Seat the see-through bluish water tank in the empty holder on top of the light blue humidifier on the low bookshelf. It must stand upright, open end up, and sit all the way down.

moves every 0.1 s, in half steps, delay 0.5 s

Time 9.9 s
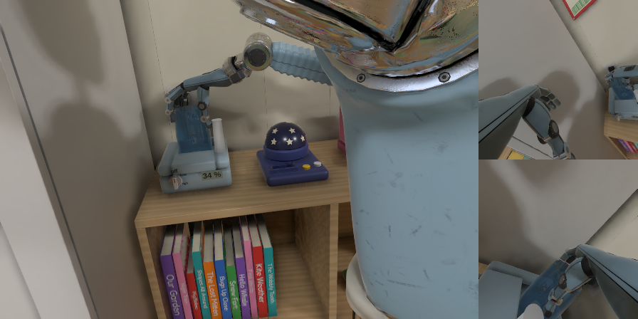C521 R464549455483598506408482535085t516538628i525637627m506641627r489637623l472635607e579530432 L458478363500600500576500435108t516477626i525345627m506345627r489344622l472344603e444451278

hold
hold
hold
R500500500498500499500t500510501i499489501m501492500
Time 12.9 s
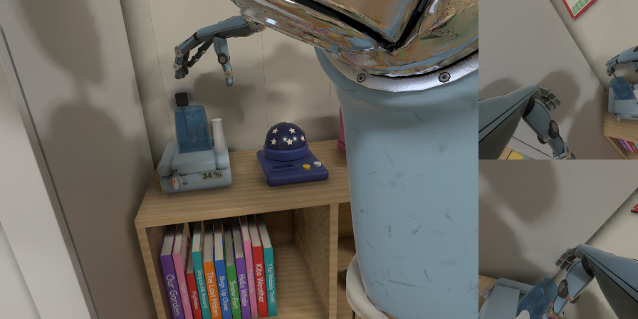C521 R477521443483598506408482535108t516526627i525652628m506652628r488653623l473651607e587517436 L458478363500600500576500435108t516477626i525345627m506345627r489344622l472344603e444451278

hold
hold
hold
hold
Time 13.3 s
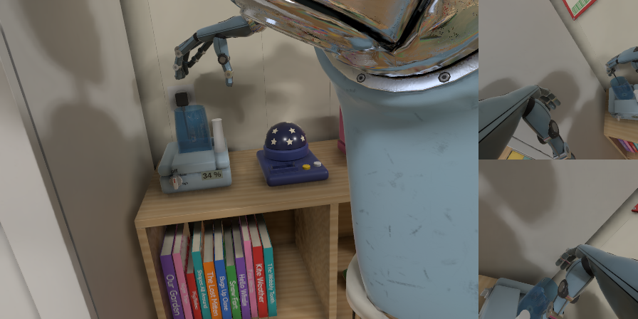C521 R477521443483598506408482535108t516526627i525652628m506652628r488653623l473651607e587517436 L458478363500600500576500435108t516477626i525345627m506345627r489344622l472344603e444451278

hold
hold
hold
hold
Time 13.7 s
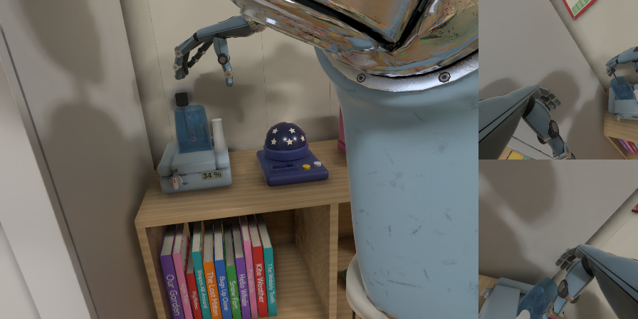C521 R477521443483598506408482535108t516526627i525652628m506652628r488653623l473651607e587517436 L458478363500600500576500435108t516477626i525345627m506345627r489344622l472344603e444451278

done
